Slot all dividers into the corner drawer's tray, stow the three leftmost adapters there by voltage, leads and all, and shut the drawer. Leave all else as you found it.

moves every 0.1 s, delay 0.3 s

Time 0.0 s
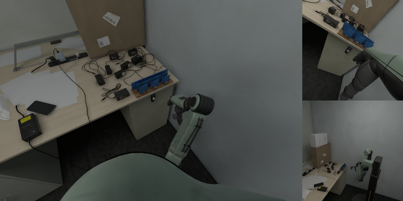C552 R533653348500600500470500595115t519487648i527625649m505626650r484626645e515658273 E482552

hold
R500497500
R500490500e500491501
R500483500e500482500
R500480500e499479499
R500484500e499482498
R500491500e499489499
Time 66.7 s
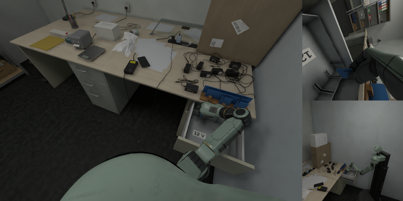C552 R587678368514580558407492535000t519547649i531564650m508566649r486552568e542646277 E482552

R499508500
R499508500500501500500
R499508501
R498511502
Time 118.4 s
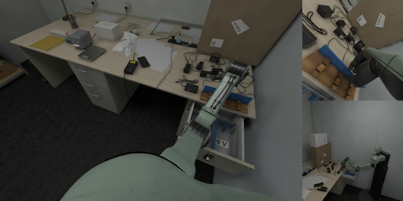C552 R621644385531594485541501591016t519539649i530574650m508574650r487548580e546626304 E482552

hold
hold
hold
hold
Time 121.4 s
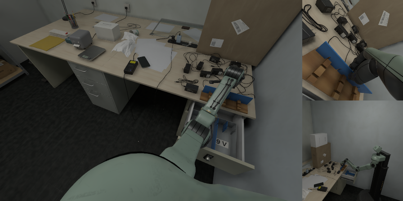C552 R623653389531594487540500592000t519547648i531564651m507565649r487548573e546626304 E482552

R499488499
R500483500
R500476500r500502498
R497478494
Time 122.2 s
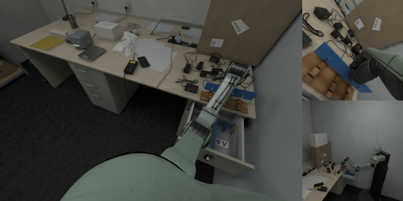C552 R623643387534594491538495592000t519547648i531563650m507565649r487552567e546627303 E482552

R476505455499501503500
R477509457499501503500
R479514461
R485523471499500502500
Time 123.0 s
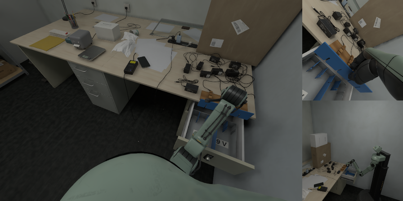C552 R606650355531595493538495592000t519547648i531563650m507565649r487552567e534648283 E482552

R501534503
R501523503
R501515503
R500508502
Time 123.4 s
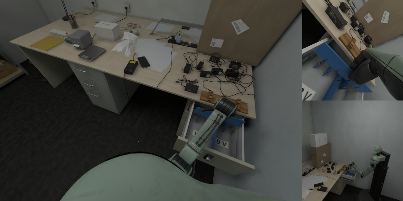C552 R606670355530595491539496592000t519547648i531563650m507565649r487552567e528653276 E482552

R500503501
hold
hold
hold
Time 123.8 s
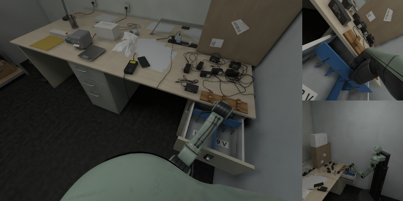C552 R606676356530595492539496592000t519547648i531563650m507565649r487552567e526654275 E482552

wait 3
R500503499502503500500
R500505498504505499500
R500504499503504499500
R500503500
hold
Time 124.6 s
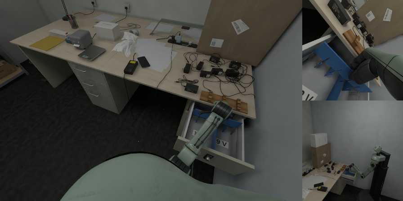C552 R606677356530595492540495591000t519547648i531563650m507565649r487552567e526655274 E482552

hold
hold
hold
hold
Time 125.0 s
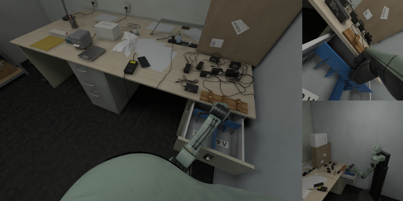C552 R606678356530595494544492590000t519547648i531563650m507565649r487552567e524656273 E482552

R500501500
R500501499
R499502499
R500503500
R500503500
R501503500
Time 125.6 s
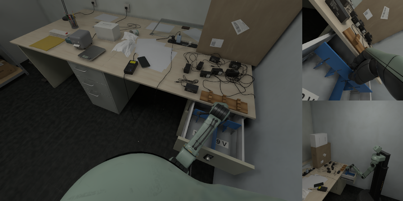C552 R606678356530595494543492590000t519547648i531563650m507565649r487552567e524656273 E482552

R502502499500500499500
R502501499
R501502499499500499500
R500504500499500498500
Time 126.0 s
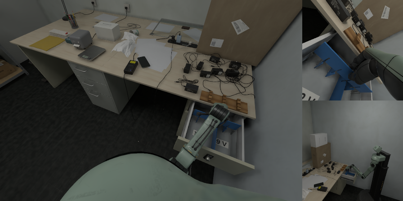C552 R606680356530595494543492590000t519547648i531563650m507565649r487552567e524656272 E482552

R499506500
R499506500500500499500
R499504500
hold
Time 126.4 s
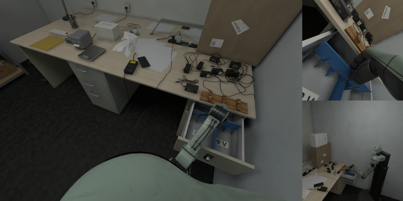C552 R607681356532594493543492590000t519547648i531563650m507565649r487552567e523656272 E482552

hold
hold
R500504500
R500510500
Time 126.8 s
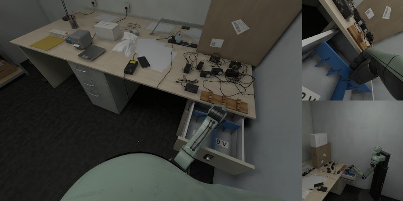C552 R606683356533594493543492590000t519547648i531563650m507565649r487552567e522657271 E482552

R500515500
R500518500
R500519500
R500519500i497488495m500493497
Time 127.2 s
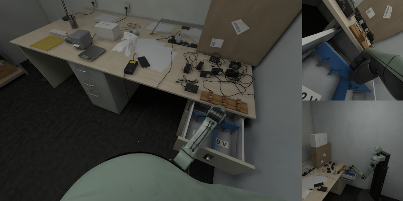C552 R606686356533594493543492590000t519547648i531563650m507565649r487552567e522657271 E482552

R500515500
R500511500
R500507499
R500504500
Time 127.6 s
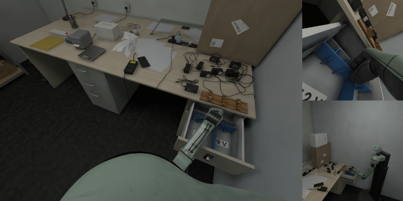C552 R606694356533594493543492590000t519547648i531563650m507565649r487552567e521658270 E482552

R500501500
hold
hold
R500500500t502511496i499493497m500496498
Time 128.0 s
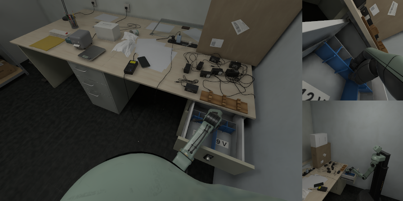C552 R606697356533594493543492590000t519547648i530563650m508565649r487552567e520658269 E482552

Rt500501500i500499500m500499500
Rt500499500i500501500m500501500
hold
Rt500500499i499501500m500501500
Rt500499500m500501500
Rt500496500i500505500m500505500
Rt500492500i500511500m500507500r500498505
Rt501494500i501509500r500496508
Rt501498500i500504499m500503500r500497509
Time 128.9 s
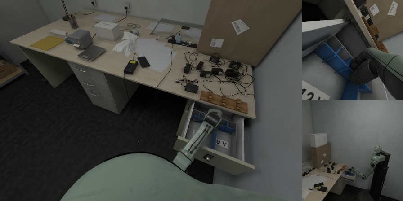C552 R606697356533594493543492590004t519544648i530566651m508567650r487552567e520658269 E482552

Rr500499507
Rr500500505
R499497499
R499490498
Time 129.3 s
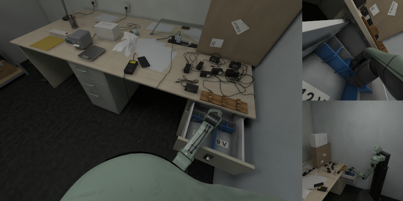C552 R606697356533594493543492590017t519538648i531574650m508574650r487548575e520658269 E482552

R499483497
R499477496
R498476496
R498479497
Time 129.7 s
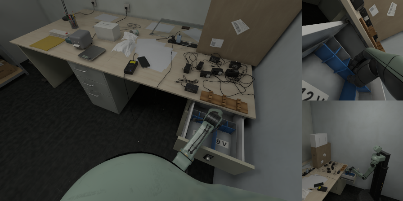C552 R606694356533594493543492590016t520539648i530574650m508574650r487548579e520658269 E482552

R499486498499500500500
R500494499
hold
hold
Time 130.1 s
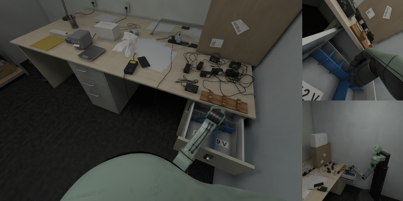C552 R605685354533594493543491590016t520539648i530574650m508574650r487548579e521658269 E482552

E493500
E471498
E443496
E425495
E427495
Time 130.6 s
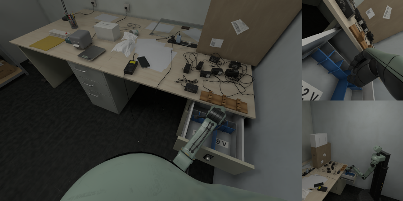C552 R605684354533594493542492590016t520539648i530574650m508574650r487548579e521658270 E482552

E451497
hold
hold
hold
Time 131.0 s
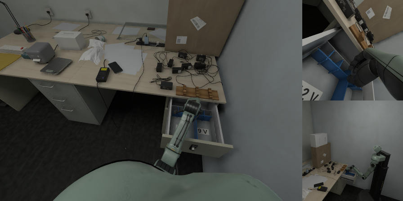C551 R573684375534594501520492598016t520539648i530574650m508574650r487548579e511658274 E468551

hold
hold
hold
hold
R500497500e500497500
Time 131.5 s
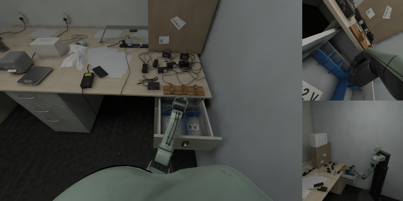C551 R554684383534594505508492599016t520539648i530574650m508574650r487548579e506658275 E461550

R500491500e500492500
R500485500e500486500
R500481500e500482500
R500477500e500480501
R500475500e500480501
R500478500e500480500
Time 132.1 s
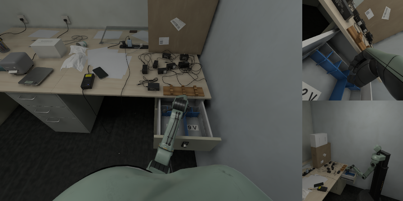C551 R554684383534594505508492599016t520539648i530574650m508574650r487548579e506658275 E461550

R500480500e500480500
R500481500e500480500
R500480500e500480500
R500481500e500480499
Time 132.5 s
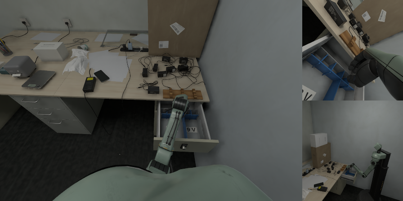C551 R554682383534594505508492599016t520539648i530574650m508574650r487548579e506658275 E461550

R500480500e500480499
R500480500e500480500
R500480500e500480500
R500480500e500480500
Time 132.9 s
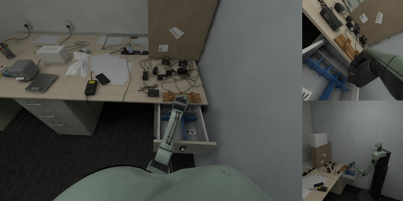C551 R554683383534594505508492599016t520539648i530574650m508574650r487548579e506658275 E461550

R500480500e500480500
R500480500e500480500
R500480500e500480500
R500480500e500480499
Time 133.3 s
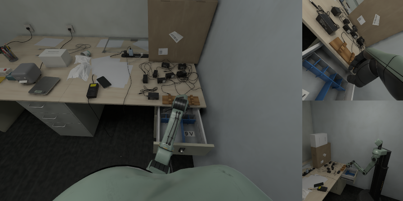C551 R554683383534594505508492599016t520539648i530574650m508574650r487548579e506658275 E461550

R500482500e499480499
R499486500e499481498
R499492500e499488498
hold
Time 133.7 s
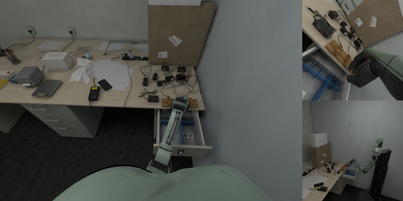C551 R554683383534594505508492599016t520539648i530574650m508574650r487548579e506657275 E461550

R500500499
hold
hold
hold
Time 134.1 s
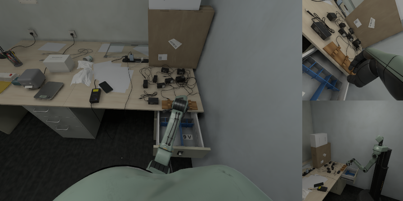C551 R554685384534594505508492599016t520539648i530574650m508574650r487548579e505658275 E461550

B503500499
B510500497
B518500494
B527500490
B535500487
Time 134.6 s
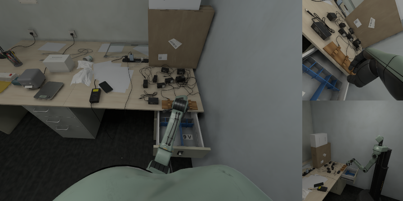C551 R554684383534594505508492599016t520539648i530574650m508574650r487548579e505658275 E461550

B541499485
B547499483
B552499483
B556499482
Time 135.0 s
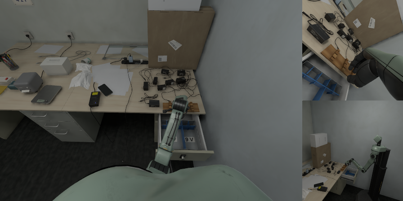C551 R554684384534594505508492599016t520539648i530574650m508574650r487548579e505658275 E461550

B558499480
R501500500 B560499480
R501500500 B560499480
B559499480
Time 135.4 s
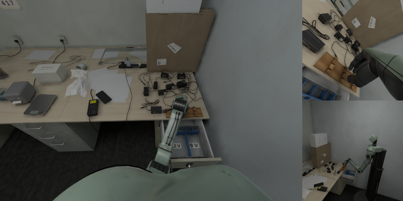C551 R554684383534594505508492599016t520539648i530574650m508574650r487548579e505658275 E461550

B556499481
B552499482
B547499484
R500499499 B541499487
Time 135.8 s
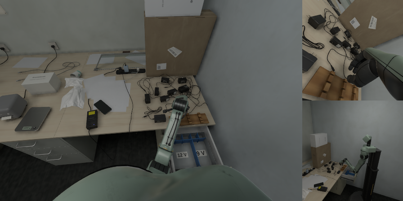C551 R554684383534594505508492599016t520539648i530574650m508574650r487548579e506658275 E461550

B534499490
B526500492
B518500495
B509500497
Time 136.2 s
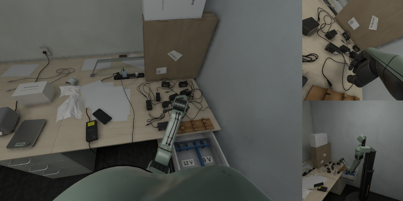C551 R554684383534594505508492599016t520539648i530574650m508574650r487548579e505658276 E461550

B503500496
B500500488
B499500476
R501500500 B499500466
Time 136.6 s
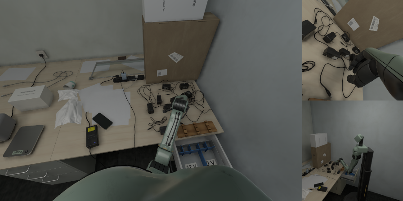C551 R554684383534594505508492599016t520539648i530574650m508574650r487548579e506658274 E461550

B500500456
R501500500 B500500448
R501500500 B500500443
B500500442
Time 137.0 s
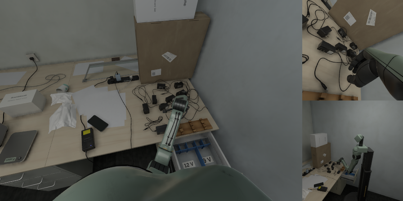C551 R554684383534594505508492599016t520539648i530574650m508574650r487548579e506658275 E461550

B500500442
B500500444
B500500449
B500500457
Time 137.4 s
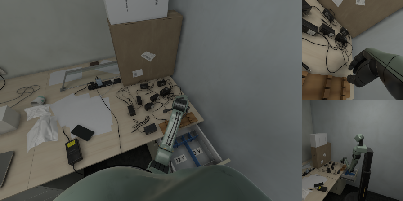C551 R555684383534594505508492599016t520539648i530574650m508574650r487548579e507658275 E461550

B500500467
R499500500 B500500477
B500500489
R498500500
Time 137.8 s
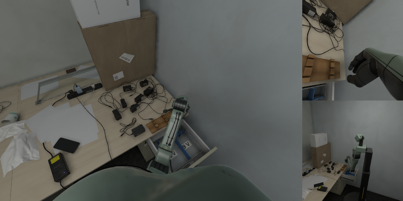C551 R555684383533594505508492599016t520539648i530574650m508574650r487548579e506658275 E461550

hold
hold
hold
R488501498502501502500t500498500i500501500m500501500
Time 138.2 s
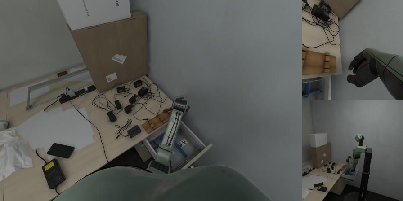C551 R554684383533594505508492599016t520539648i530574650m508574650r487548579e506658275 E461550

R474502496504503504500t500495500i500505500m500505500
R460502494506504505500t500492500i500508500m500508500
R451503493508505506500t500490500i500511500m500510500
R449504492509506506500t500489500i500511500m500511500
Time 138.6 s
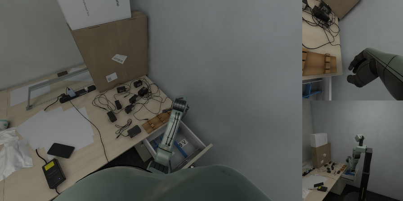C551 R552685383532594506509491599016t520539648i530574650m508574650r487548579e504659274 E461550

R449504492509506507500t500488500i500511500m500511500
R448504492508506507500t500488500i500511500m500511500
R449505493508505507500t500489500i500510500m500510500
R449505493509505508500
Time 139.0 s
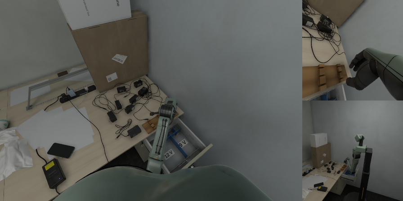C551 R532686381525596515518481596038t519528649i530585650m508585650r487548579e497663263 E461550

R448504492509506508500
R447505492508505507500
R448505492508505507500
R448505493509505508500
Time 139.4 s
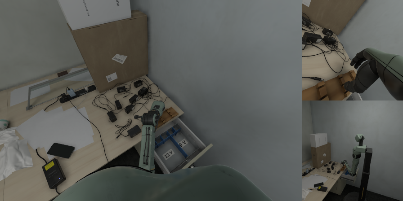C551 R508688378517595526529470591064t519515649i530597650m508597650r487548579e491665251 E461550

R448505493508505508500
R448505492508505508500
R448505492508506507500
R448505493508506507500
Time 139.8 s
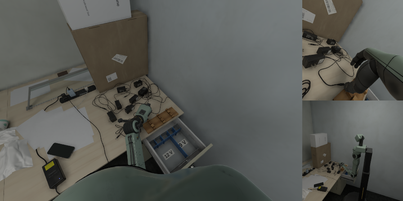C551 R484689375510592537540462583066t519514649i530598650m508598650r487548579e490665244 E461550

R447505493508505508500
R448505493508505508500
R448505493508505508500
R447505493508505508500
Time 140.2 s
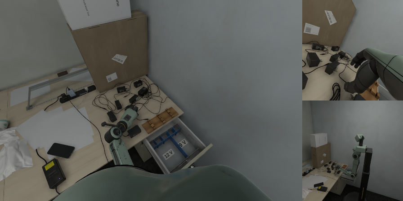C551 R461691372504587549552456573066t519514649i530598650m508598650r487548579e488665245 E461550

R449505493508505507500
R456505494506504506500
R464504495505503505500
R475502497503502504500
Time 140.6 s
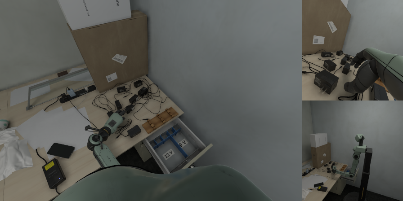C551 R440693369500581559561454564066t519514649i530598650m508598650r487548579e480664251 E461550

R485501498502501503500
R493501499
R497501500
hold
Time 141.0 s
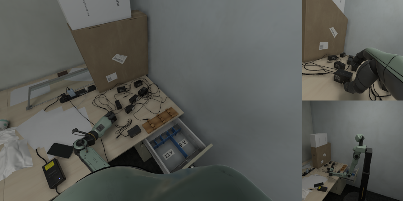C551 R420694367498574567569453554066t519514649i530598650m508598650r487548579e471662256 E461550

hold
hold
R500500500500501500500
hold
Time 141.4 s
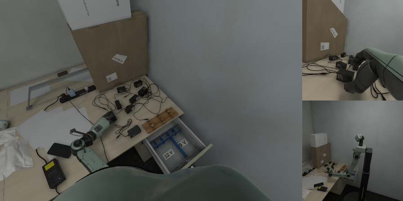C551 R418695367497573568570453554066t519514649i530598650m508598650r487548579e469662257 E461550

hold
R501500500
hold
hold
hold
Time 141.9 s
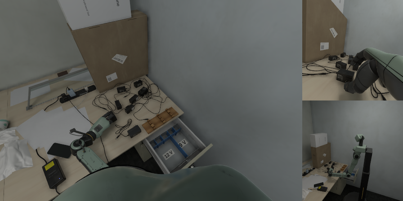C551 R418695367497573568571453553066t519514649i530598650m508598650r487548579e469662257 E461550

R501501505498500503500t500503500i500499500m500499500
R503502511495500507500t500507500i500497500m500498500r500500499
R505502517492500510500t500502500i500499500m500499500r500500501
R506503520490500512500m500499500
R506503521490500513500r500500501
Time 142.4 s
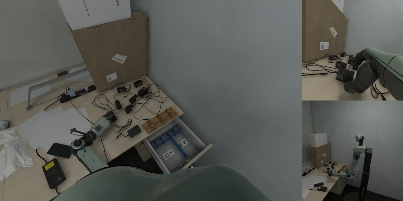C551 R419695368496574567571455554065t519514649i530598650m508598650r487548579e469662257 E461550

R507504521490501513500
R507504520490501513500t500499500
R506505519491500512500
R504510514494500509500
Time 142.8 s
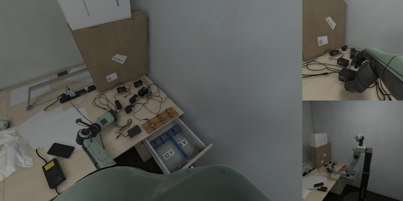C551 R420697376482581556578476558061t519517649i530597650m508597650r487548580e470661262 E461550

R502515508497501505500
R500519504
R499519502500500500500
R499512501
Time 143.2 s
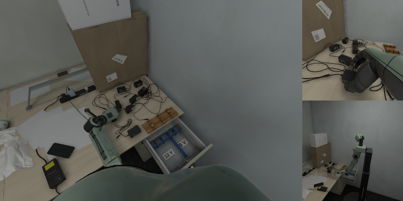C551 R422700383468583546580498559062t519516648i530597650m508597650r487548580e470659267 E461550

R500504501
hold
R500500499t500502500i500498500m500498500
Rt500505500i500495500m500495500
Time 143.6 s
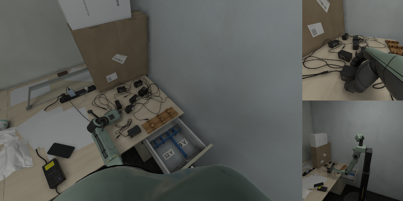C551 R422708385467583545581500559062t519516648i530597650m508597650r487548580e470659269 E461550

Rt500509500i500492500m500492500
Rt500511500i500490500m500490500
Rt500511500i500489500m500489500
Rt500510500i500489500m500490500
